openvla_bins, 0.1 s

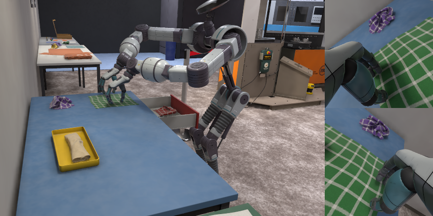R -382 -123 1981, -6 94 34, -92 9 -39, 47, tips 21 25 153, 30 92 155, 5 92 155. L -296 -50 1786, -4 95 32, 92 -9 39, 47, tips 21 -24 154, 30 -91 155, 6 -92 154. Base. Camera 1433, 4 -94 -33

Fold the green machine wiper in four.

128 130 129 128 128 128 100 128 128 128 128 128 128 128 128 128 128 130 129 128 128 128 100 128 128 128 128 128 128 128 128 128 128 128 128
